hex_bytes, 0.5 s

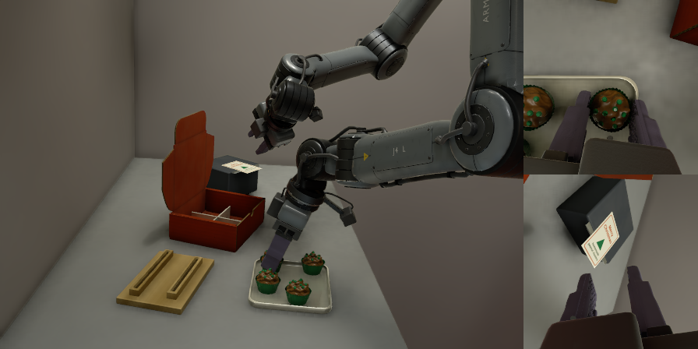R 13 304 1210, -29 60 75, -44 -78 45, 34. L 49 444 902, -33 94 8, 24 0 97, 41. Base. Camera 475, 2 30 95, 100 -6 0

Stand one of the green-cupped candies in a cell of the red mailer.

79281E8429468CF6D1A2C86F806705800800800976800800800
